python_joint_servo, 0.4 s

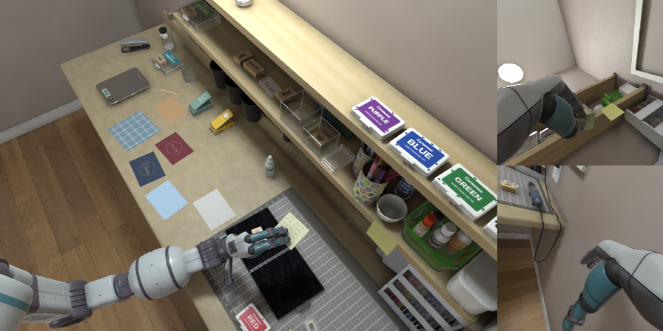R joints -11 17 -20 143 -8 -84 26, 360 -126 76, 0 0 -100, 100 0 0, 119, tips 21 -14 152, 30 130 154, 6 130 155. L joints -1 6 31 104 -11 36 10, 555 533 247, 91 39 9, -1 26 -97, 0, tips 22 -48 151, 29 -65 154, 6 -66 153. Torso joints 556. Camera 552 148 1173, -12 55 -83, 98 19 -2
right.servo_j([-0.184, 0.305, -0.351, 2.497, -0.137, -1.475, 0.455])
right.gripper.move(0.119)
right.move_thumb(0.021, -0.014, 0.152)
right.move_index(0.030, 0.130, 0.154)
right.move_middle(0.006, 0.130, 0.155)
left.servo_j([-0.015, 0.096, 0.544, 1.816, -0.193, 0.637, 0.168])
left.gripper.move(0.000)
left.move_thumb(0.022, -0.048, 0.151)
left.move_index(0.029, -0.065, 0.154)
left.move_middle(0.006, -0.066, 0.153)
torso.move(0.556)

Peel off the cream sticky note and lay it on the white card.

left.servo_j([-0.256, 0.115, 0.623, 1.959, -0.063, 0.418, 0.364])
left.move_thumb(0.022, -0.054, 0.150)
left.move_index(0.029, -0.060, 0.152)
left.move_middle(0.006, -0.064, 0.152)
